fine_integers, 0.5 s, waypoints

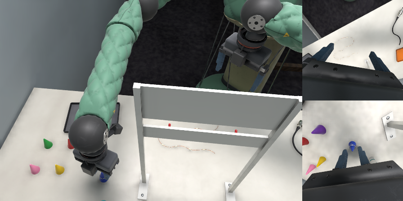R 1056 63 51, 5 1 -100, -35 94 0, 32. L 613 189 222, 0 0 -100, 0 100 0, 110. Camera 1144 363 746, -43 -44 -79, -70 71 -1
105557,6344,5148,-5425,30434,88,3235,61333,18946,22209,-1,-31398,-4,11000

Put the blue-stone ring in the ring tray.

105583,6311,3098,-5414,30380,150,3235,61316,18959,22218,1,-31409,-17,11000
